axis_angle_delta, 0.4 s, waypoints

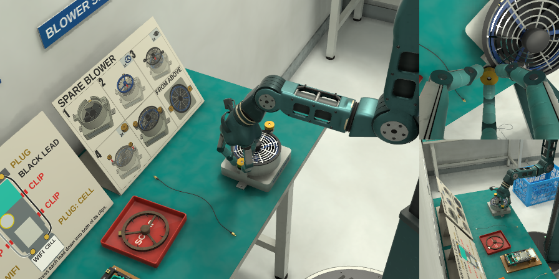R 343 181 89, 1 0 -100, -74 -68 -1, 20, tips 0 -18 152, 16 9 152, -16 9 152. Camera -400 712 1076, 61 -36 -70, -57 -82 -7

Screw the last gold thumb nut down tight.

position: 0.0 -0.1 0.0; rotation: 0.04 0.98 0.21 0.1; gripper: 2.4; thumb: 0.0 -0.3 0.0; index: 0.1 0.1 0.0; middle: -0.1 0.1 0.0
